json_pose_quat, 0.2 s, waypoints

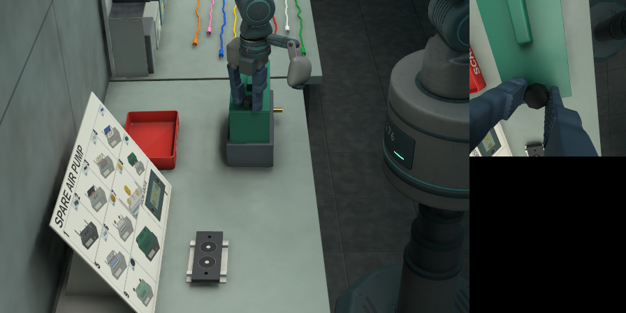R 503 -56 177, 1 0 -100, -69 72 0, 29. Camera 965 1348 1146, -22 -77 -60, -95 30 -2
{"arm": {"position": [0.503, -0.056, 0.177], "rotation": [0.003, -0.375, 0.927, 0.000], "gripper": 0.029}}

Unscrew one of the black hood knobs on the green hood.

{"arm": {"position": [0.498, -0.063, 0.178], "rotation": [-0.001, -0.605, 0.796, -0.001], "gripper": 0.001}}
